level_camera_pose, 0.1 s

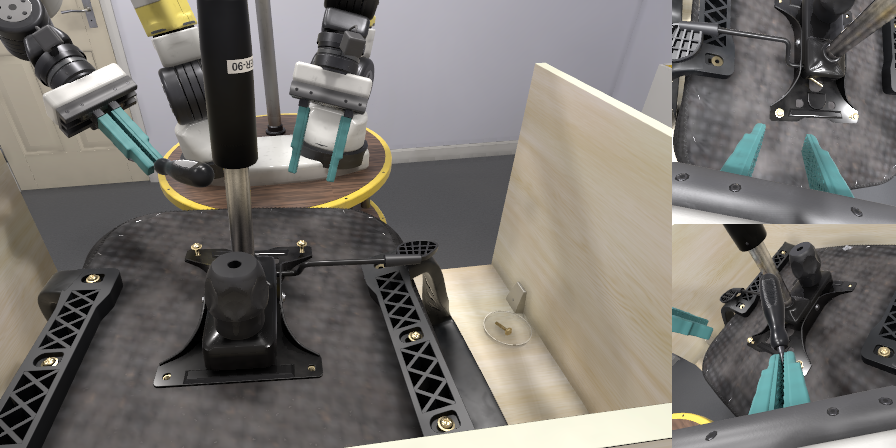R -267 282 581, 67 62 -40, -62 16 -77, 4. L -41 315 613, -25 88 -40, -97 -23 10, 46. Camera 645, -1 56 83, 100 2 0
R433570395567562460438516423004 L490579403475588460403477510046

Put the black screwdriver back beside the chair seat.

R431572391557567452427514433000 L488584400487586452401489508046
